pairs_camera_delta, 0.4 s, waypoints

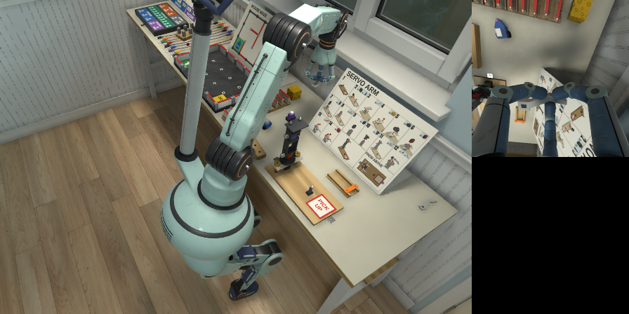R 329 -311 1286, -2 64 76, 98 -15 15, 11, tips 0 -14 132, 11 6 132, -13 7 132. Base. Camera 1734, 2 -66 -75

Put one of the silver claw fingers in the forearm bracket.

position x=-30 y=+55 z=-80 rotation rx=-0.8 ry=+20.7 rz=+23.3 grip=-11 thumb thumb_x=+0 thumb_y=+2 thumb_z=-1 index index_x=-4 index_y=-1 index_z=-2 middle middle_x=+5 middle_y=-2 middle_z=-2 | base forward=-1 left=+0 turn_left=+0.0
